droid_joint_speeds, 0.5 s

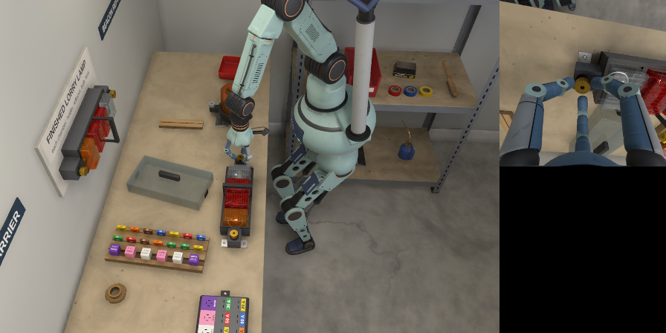R joints -25 21 128 -9 24 -20, 326 163 78, 1 0 -100, 60 80 0, 30, tips 0 -23 147, 20 12 146, -20 11 147. Torso joints 271. Base. Camera 539 1276 1323, -14 -64 -76, -98 22 0

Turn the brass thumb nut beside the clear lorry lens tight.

[0.01, 0.00, 0.00, 0.02, 0.00, -2.11, 0.79, 0.000, 0.000, 0.000, 0.000, 0.000, 0.000, 0.000, 0.000, 0.000, 0.000, 0.000, 0.000, 0.000]
